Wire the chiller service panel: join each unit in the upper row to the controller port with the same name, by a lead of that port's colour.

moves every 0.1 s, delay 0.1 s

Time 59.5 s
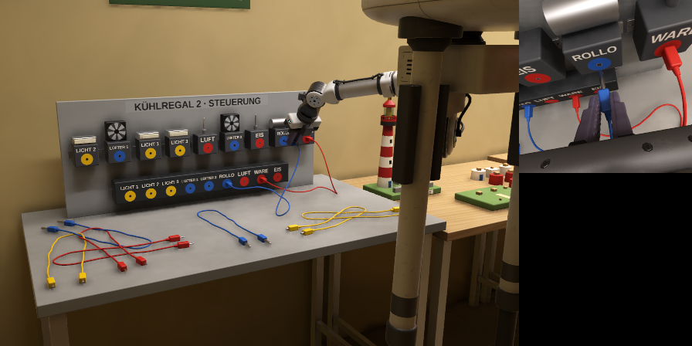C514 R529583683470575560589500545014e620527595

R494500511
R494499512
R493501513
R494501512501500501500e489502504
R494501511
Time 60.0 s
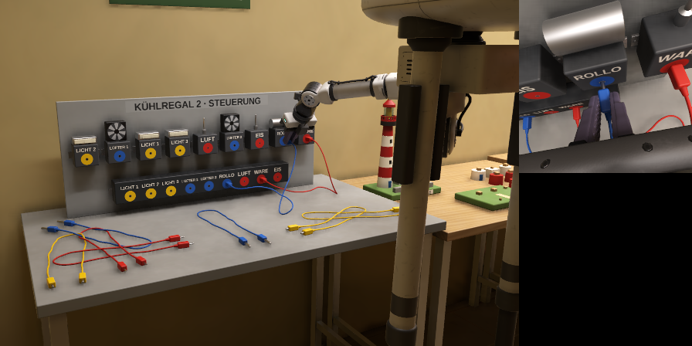C514 R526583689470574560589500545014e614530598

R493502513502500501500
R493503514504500502500
R495503510
hold
R498502505501500500500
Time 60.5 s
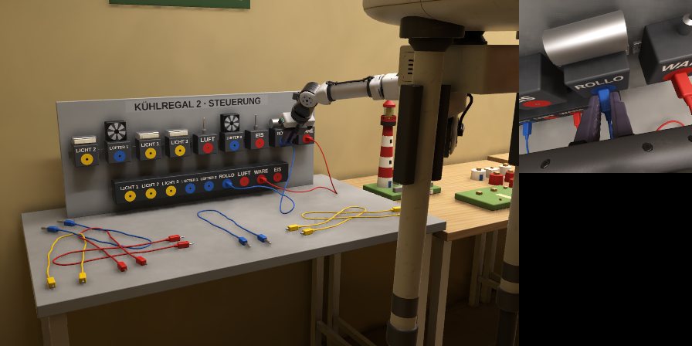C514 R525583691470573561589500545014e612531599

R500501500500500500500
R500501499500500500500
hold
hold
hold
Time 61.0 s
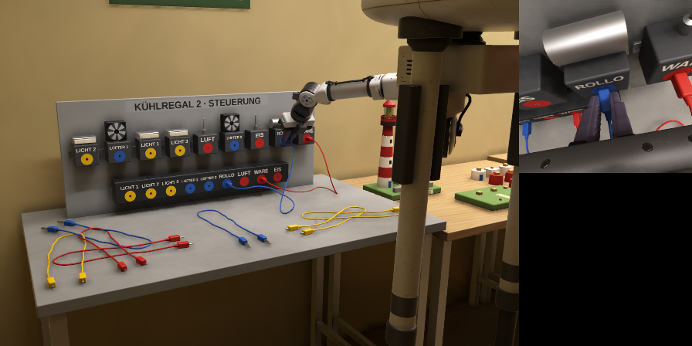C514 R525583691470574561590499545014e612530599

R500501500499500500514
hold
hold
R500500500
R501498499
R504490492
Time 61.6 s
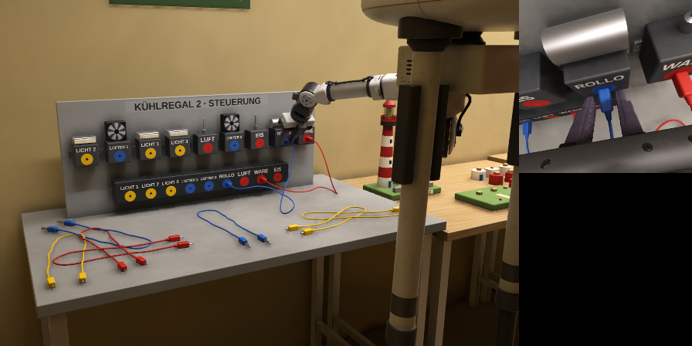C514 R525583690470574560590500545028e612530598

R508482484e515483492
R513478475e521478488
R516479468499499500500e526478485
R519486459498498499500e532481481
R519492452497494499500e538493480
